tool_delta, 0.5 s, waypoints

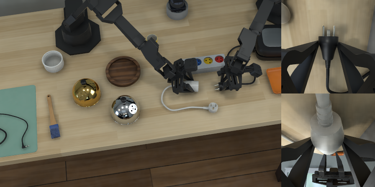R 132 1649 1042, 66 75 -5, 6 2 100, 44. L 260 1643 1038, -25 97 -1, -6 0 100, 36. Camera 2523, -4 85 52, 100 5 0

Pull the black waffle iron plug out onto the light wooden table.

R497503501499498497495 L503505503500504506490
